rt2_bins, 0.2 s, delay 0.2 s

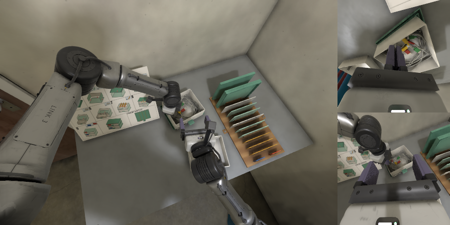R 436 -13 267, 87 38 -32, 40 -92 0, 85. L 528 104 100, 0 0 -100, 100 -3 0, 3. Base. Head 17 66. Camera 217 18 803, 39 12 -91, 30 -95 0

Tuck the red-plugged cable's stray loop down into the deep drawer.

0 128 128 128 128 128 128 25 129 127 128 128 128 106 243 128 128 128 128 128
